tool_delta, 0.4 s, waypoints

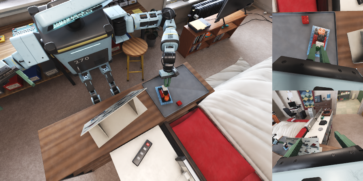R -429 406 207, 75 34 -56, -59 -2 -81, 110. L 230 780 480, 9 92 -39, -98 0 -21, 14. Base. Camera 896, 1 87 48, 100 -1 0

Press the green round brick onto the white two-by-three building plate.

R500500501500500500500 L500501502500500500486 B500500500
